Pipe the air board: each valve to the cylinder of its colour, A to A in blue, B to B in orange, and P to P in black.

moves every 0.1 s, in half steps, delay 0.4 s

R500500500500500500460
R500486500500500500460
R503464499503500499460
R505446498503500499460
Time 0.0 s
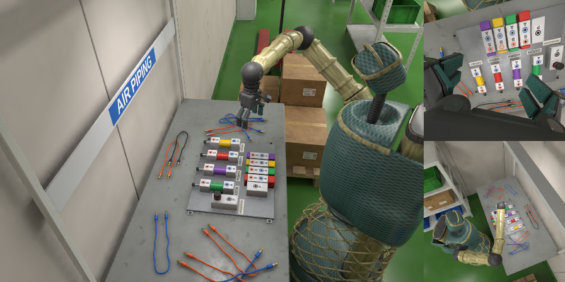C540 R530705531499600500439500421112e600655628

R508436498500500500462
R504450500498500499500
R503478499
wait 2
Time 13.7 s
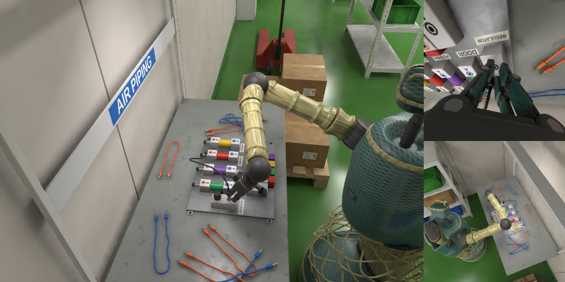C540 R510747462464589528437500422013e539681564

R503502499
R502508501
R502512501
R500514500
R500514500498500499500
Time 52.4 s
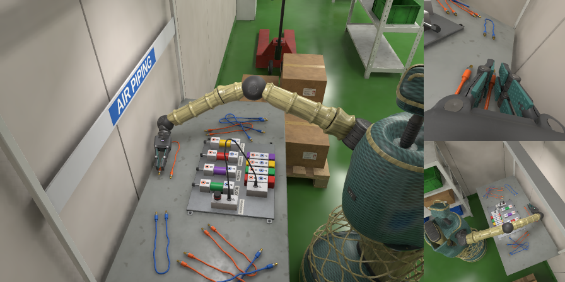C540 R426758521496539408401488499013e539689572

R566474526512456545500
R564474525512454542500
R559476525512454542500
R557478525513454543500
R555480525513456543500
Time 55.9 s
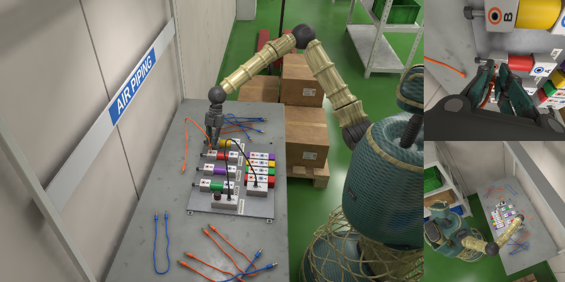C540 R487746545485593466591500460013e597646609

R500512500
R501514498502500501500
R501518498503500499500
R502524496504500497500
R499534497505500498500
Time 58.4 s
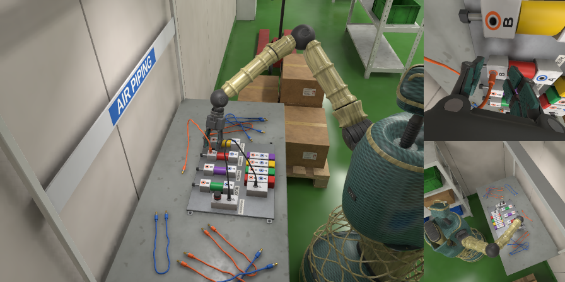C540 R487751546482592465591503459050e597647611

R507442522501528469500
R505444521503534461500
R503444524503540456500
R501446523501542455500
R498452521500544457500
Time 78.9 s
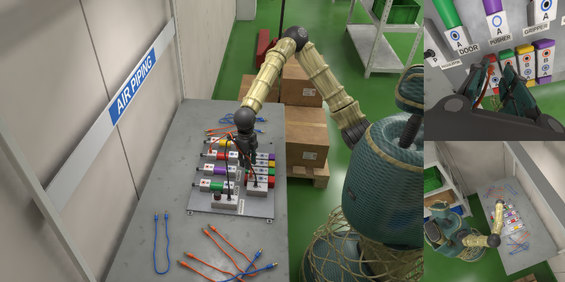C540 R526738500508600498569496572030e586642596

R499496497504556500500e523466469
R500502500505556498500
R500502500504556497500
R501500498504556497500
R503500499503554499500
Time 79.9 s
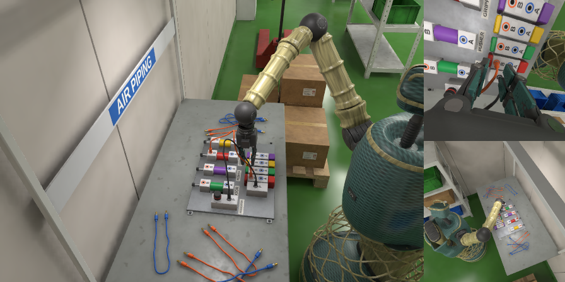C540 R527732499506600496596493473030e598625581

R498426499502498496500
R495398497502486492500
R492384498505478487500
R491380495508470481500e487502491
R486382493511460479500e471504473
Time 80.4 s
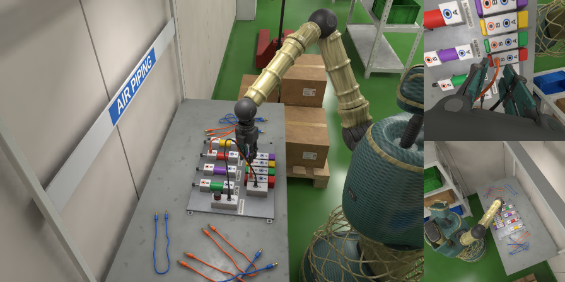C540 R526723499508600497581492442030e605617573

R480388491517452477500e461500450
R476400485523450478500e455498431
R474416477527448483500
R468438467531446489500
R464460456532444494500
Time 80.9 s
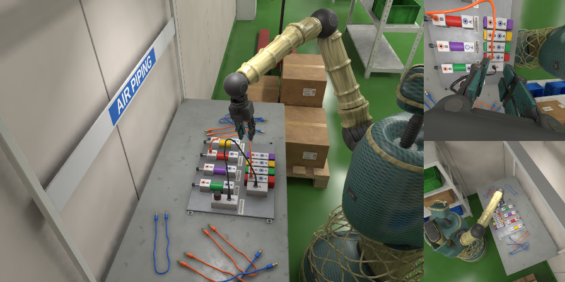C540 R524694499521597507592482465030e604617570

R458488442534446500500
R453516430534446509500
R450540419531448514500
R449558412527452517500e473514406
R449568408522456518500e473518413
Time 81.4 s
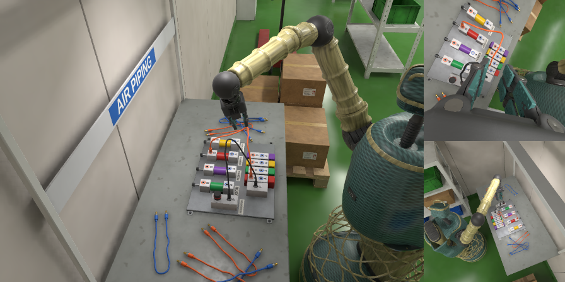C540 R515675490519588544597476506030e593616549

R449576408518458521500e477520415
R451578408516462522500e479524416
R454580408512464520500e478528418
R454582408510466519500e477532420
R453582409509468518500e476536422
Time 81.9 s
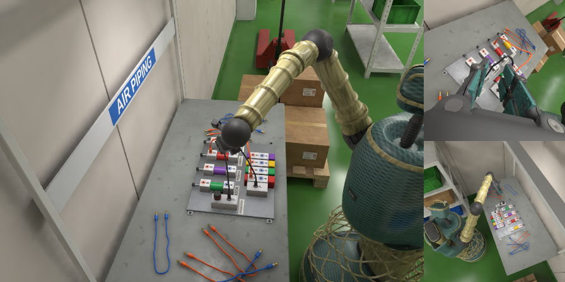C540 R500691465480572567588484545030e585620517

R451582408507468517500e476540422
R452582407504470518500e476546422
R452582407504472518500e475552423
R453584409503472515500e474558425
R454588412502474513500e475564428
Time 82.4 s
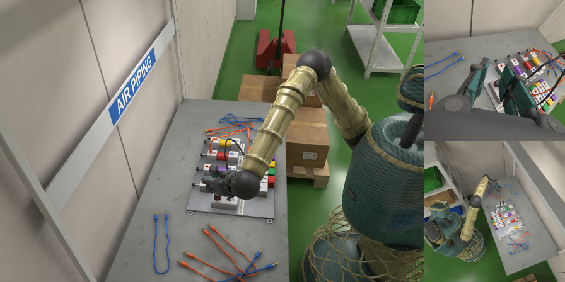C540 R488710442452560564575491565030e579628499

R455590415502476513500e452578450
R461594425503478511500e441584466
R469600443502482510500e438586481
R482590461501486507500e453572486
R492572480e467552494
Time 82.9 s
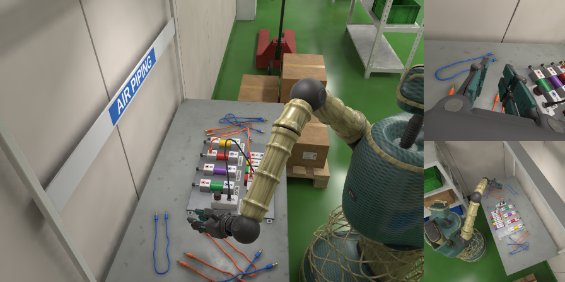C540 R475732418430549552559498581030e572643478

R499546493499494502500e476532503
R500520500e486514506
hold
hold
R501502498
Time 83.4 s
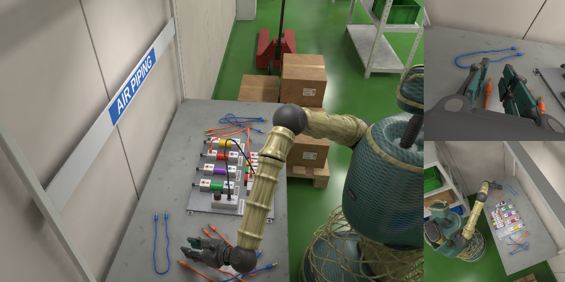C540 R468755407422544544549500587030e558663471

hold
hold
hold
hold
R500518504
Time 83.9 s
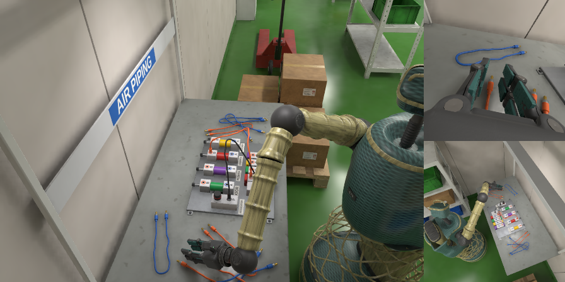C540 R468756407421544543548500588030e557665472

R502534505
R503534504
R502522501e492512502
R500514500499500497500
R499510502499500497470
R500506500
hold
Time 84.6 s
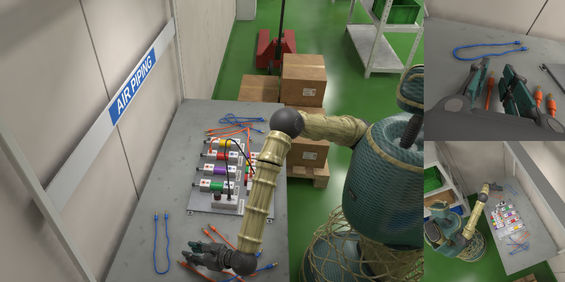C540 R468762407421544543548500588030e556667471

hold
R501502503
R501480512499496493500
R502456526499494486500
R504448556495492475500e490444596
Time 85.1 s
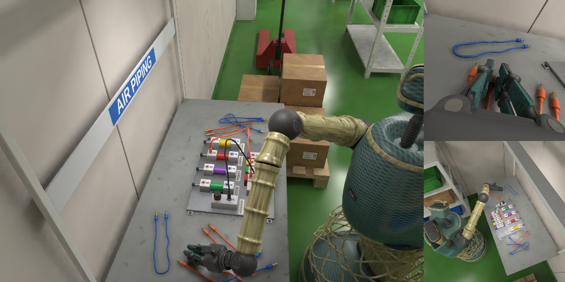C540 R469764407421545543548500588013e555669472

R506460587491490466500e483440631
R505470611487490457500e505424632
R507472619484494453500e530416613
R508472617479500450500e536426607
R504476616473506447500e526446609
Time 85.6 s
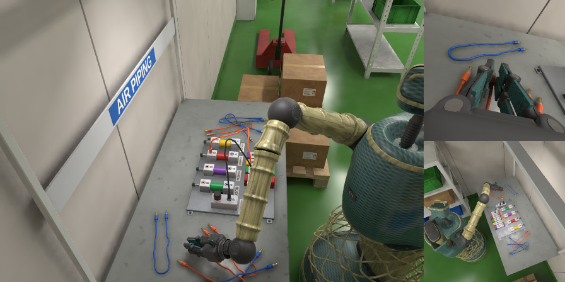C540 R469757414425553539544497590013e554660483

R500478611469512447500e511472612
R499476601468518449500e496494614
R499474601466522453500e484518629
R498472606467524455500e478538644
R497470616469526456500
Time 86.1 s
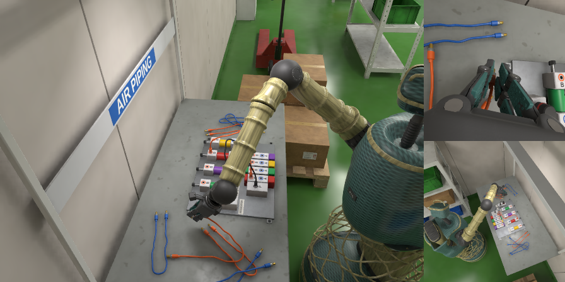C540 R471749445454586523539496592013e560641515

R499468617470528459500
R504474608469530461500
R506486596470532462500
R506506566474530464500
R505522534477524470500
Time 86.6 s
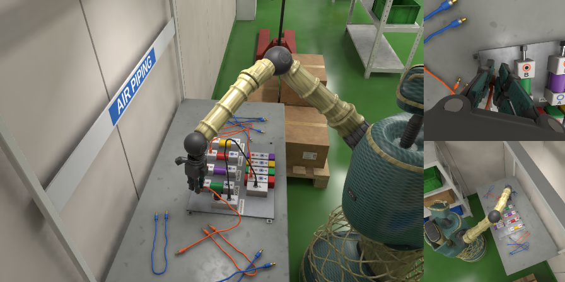C540 R471742474497600498557504582013e558646551

R508538506486516479500
R509542496492510489500
R507528495
R503508499498502499500
hold
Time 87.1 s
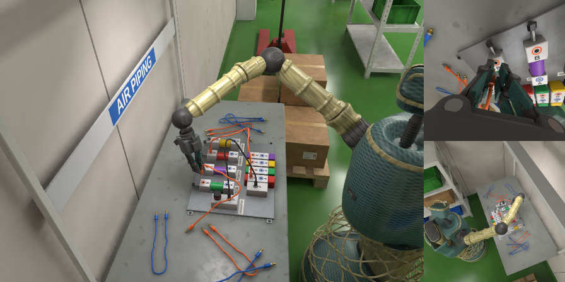C540 R473742496525591467578501562013e556661578

hold
hold
hold
R501498498
hold
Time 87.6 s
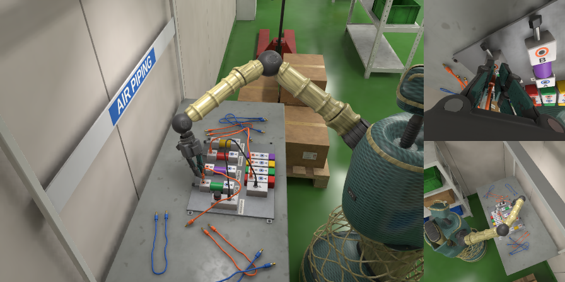C540 R474747495527589464581500559013e555663579

R501498498
R501498498
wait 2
R501504498
R501508498
R501512498
R500512500
R501516498502500501500
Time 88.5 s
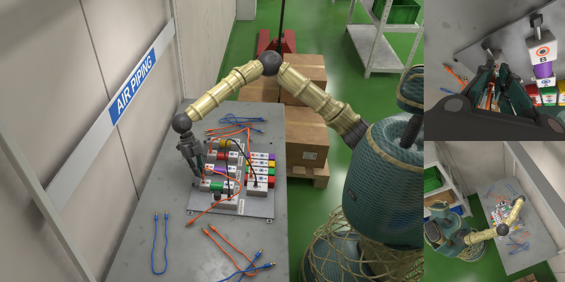C540 R474747495527589464580500559013e555663579

R502518496
R502526496504500502500
R502534496505500503500
R502534496505500503500
R504540497507500504500
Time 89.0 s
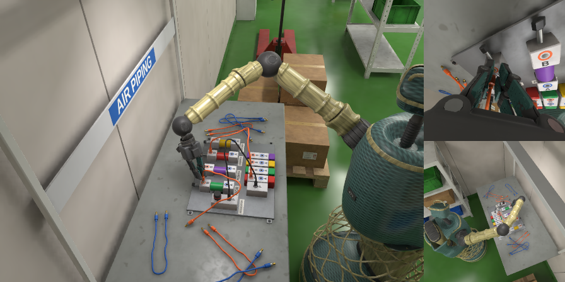C540 R474750495527589464580500559013e554664579

hold
R501538498
R500526500503500499500
R499514502499500497500
R499506502499500497500
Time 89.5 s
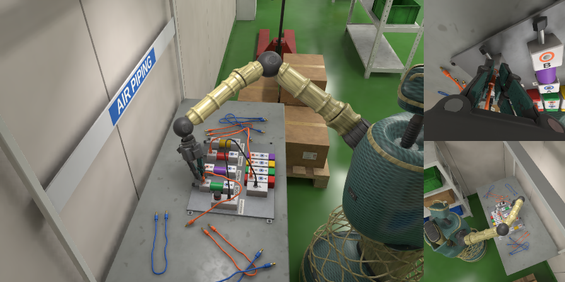C540 R474751495526590465580500559013e554664578

R499502502
R500502500500500500500
hold
hold
R499500502502500501500
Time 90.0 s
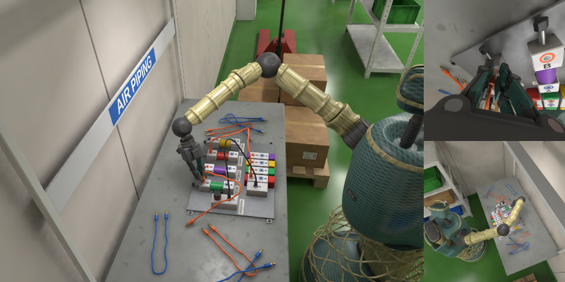C540 R474751495528589463580499560013e554665579

R499502502504500502500
R502514501507500504500
R503530499508500506500
R503540499509500505500
R503546499510500503500
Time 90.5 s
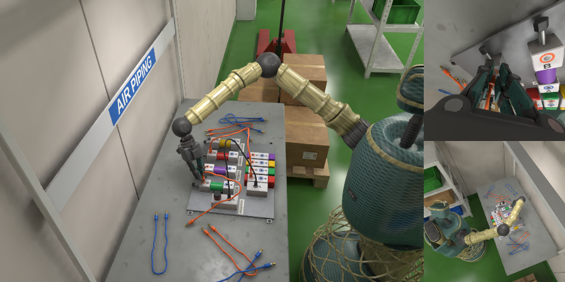C540 R474751495528588463580500560013e554665579

R503548499
R502544501
R501542498
R502542496
R503542499
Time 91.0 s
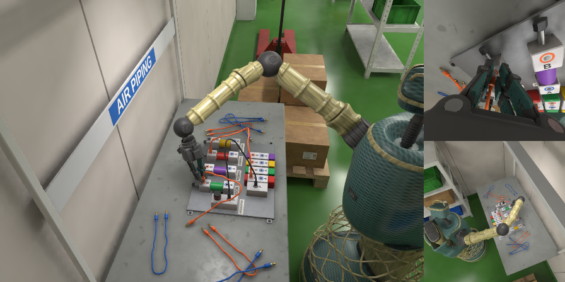C540 R474752495525590465580500559014e554664578

R502538501
R499524502503500499500
R498508504497500496500
R498504504499500497500
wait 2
R500500500500500500537
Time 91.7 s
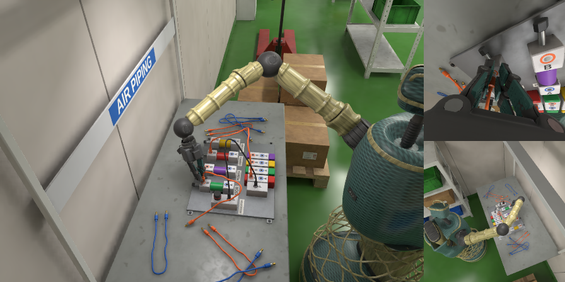C540 R474752495526590465580500560013e554664578

R499498497500500500500
R500488496511500508500e507476486
R504476493525500518500e520448470
R506472494529500522500
R505476496529500522500
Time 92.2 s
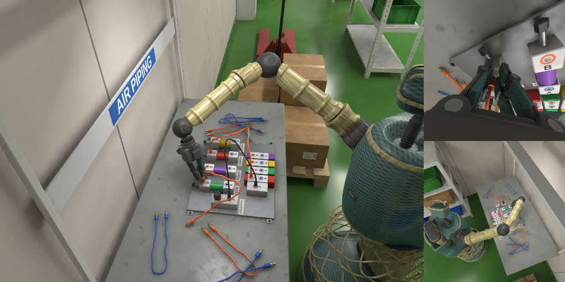C540 R474752495528589463580500560014e554665579

R501482498529500522500
R502484496527500521500
R502488496517500511500
R501496498507500504500
hold
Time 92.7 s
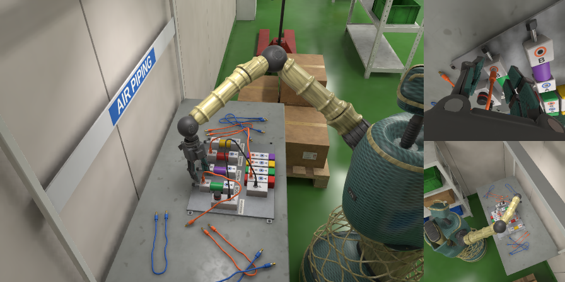C540 R474747494512598484580500559050e560649568

hold
R502498496500500500460
R501498498500500500460
R500500500500500500460
R500500500500500500471
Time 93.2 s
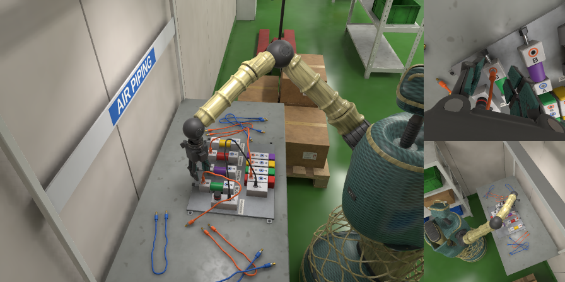C540 R474745494504600495581500559050e562645563

hold
hold
R500500500
R501502503
R501506503
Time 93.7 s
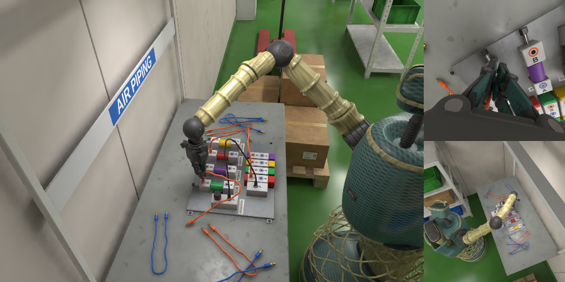C540 R475745493504600495581500559005e562645563

R499518502502500501500
R499532502504500502500
R500542500505500503500
R499548502505500503500
hold
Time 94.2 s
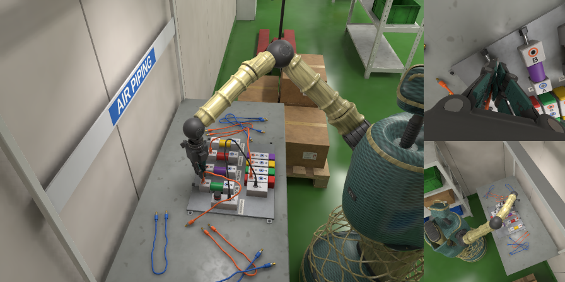C540 R475745494504600495581500559004e562645563

R500538504
R498524504504500497500
R499508502500500496500
R500504500
hold
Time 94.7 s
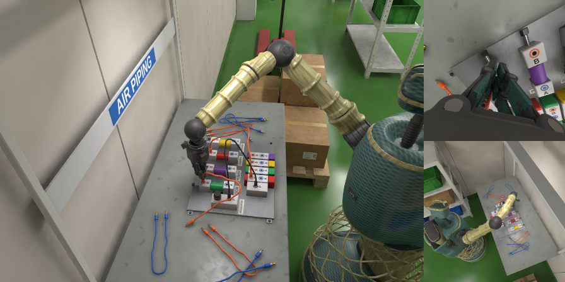C540 R475746494502600495581501559005e562645563

hold
R500504500500500500540
R500504500500500500540
R500506500500500500540
R501502498500500500526
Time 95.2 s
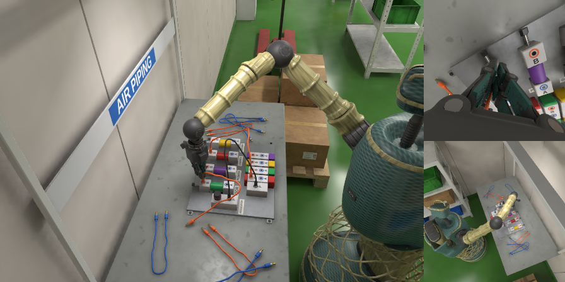C540 R474746494504600495581500559004e562645563

hold
hold
R495488504500502500500
R489466512500510500500
R485450515497522501480
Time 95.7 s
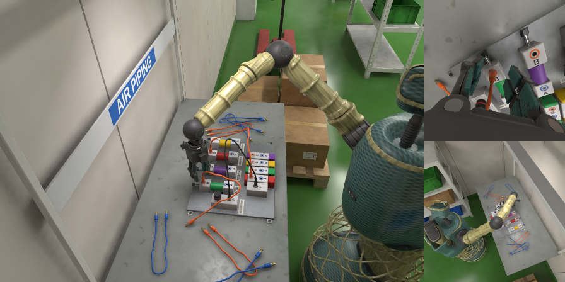C540 R474747494504600495581500559051e562645563

R485450512494534499500
R483456507492544498500
R480462499492554498500
R481464492490558497500
R482468491491560495500e510486490
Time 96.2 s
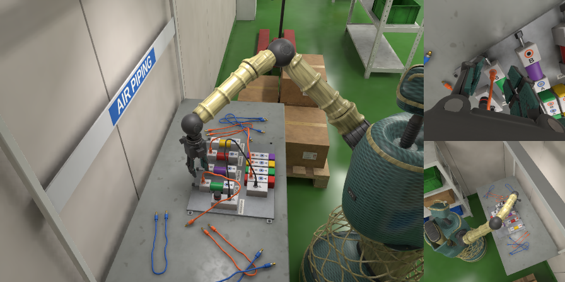C540 R472739496503600492587501549034e565642564

R481474490491560495500
R481480485490560493500
R483480482489560492500
R483482482489560492500
R483484482490560490500
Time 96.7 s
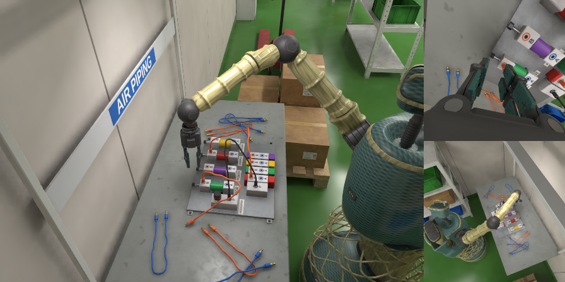C540 R467729496500598483600500498031e568638561

R483486480490560490500
R484488478490560490500
R487490477489558487500
R485492476489558487500
R486494475489558487500
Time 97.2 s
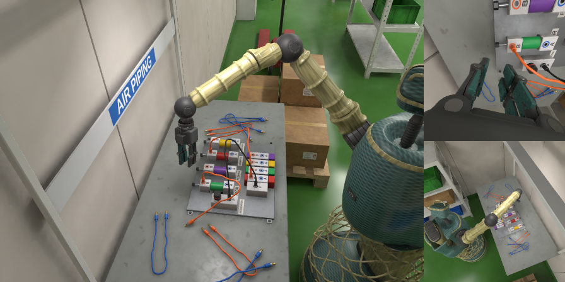C540 R462724492496597474585490448031e569635555

R487492473487558486500
R490494472488558485500
R491498470488558485500
R494498468488558485500
R497500467486558484500
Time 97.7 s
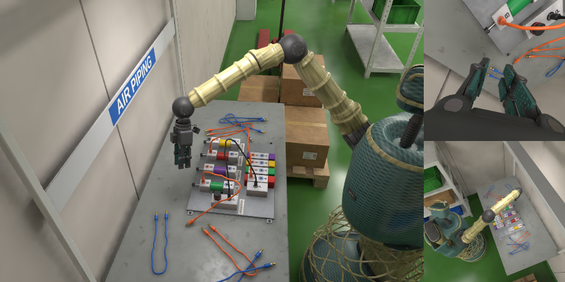C540 R458722485490594468542474413031e570632545

R498502465486558484500
R499506463486558484500
R502508462486558484500
R504510462484556483500
R507514461484556483500
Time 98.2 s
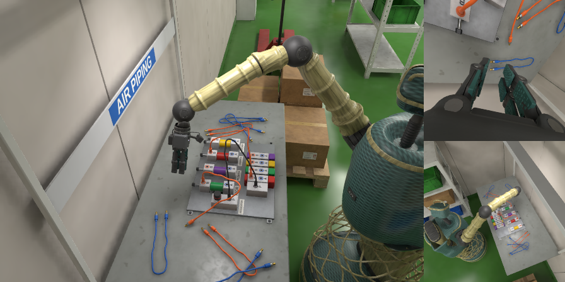C540 R456721477485591462485460410031e572629533

R509520462484556483500
R510520460484556483500
R512522461483556482500
R512524461483556482500
R512526464483556482500
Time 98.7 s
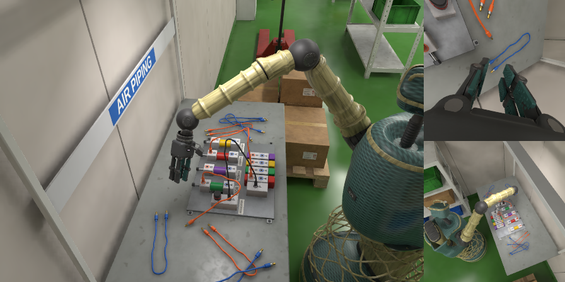C540 R456724465477588459430456444031e576626516

R513528466482556483500
R514530469480556483500
R512532473480556483500
R513532475480554483500
R512530477480554483500
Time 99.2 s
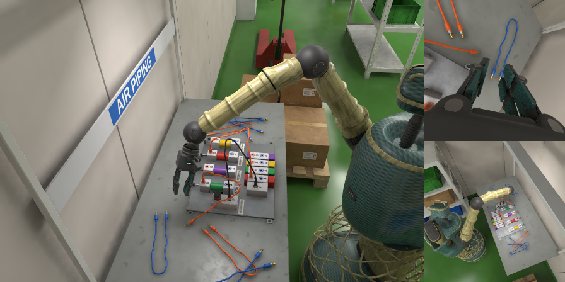C540 R459731454470586459406466497031e580626501

R509530482480554483500
R507530486477554483500
R506530489477556483500e500504491
R504528493477556483500e499504493
R506528494478552486500
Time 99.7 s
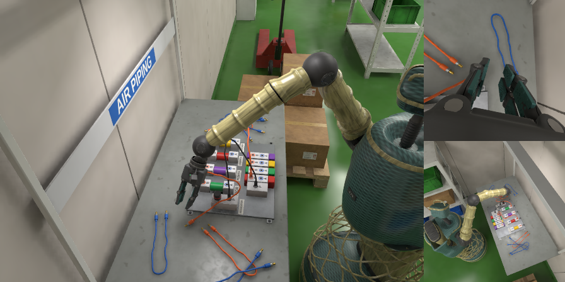C540 R462739448463584459413484546031e583627491

R504528493480546487500e495504497
R502528496481538490500e486504513
R501530503486530493500e485506512
R503526499491518495500e488506505
R502510496496508498500e495504502
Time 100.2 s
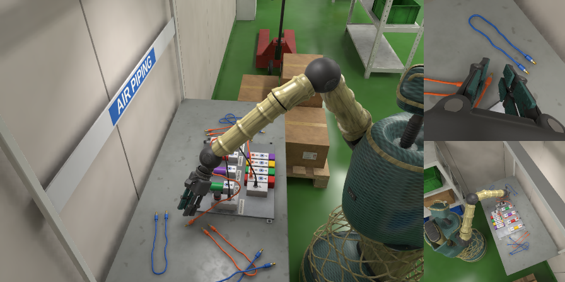C540 R464748445454581463452513587031e583630485

hold
hold
hold
R501502503493504501500e489496530
R502502505486508504500
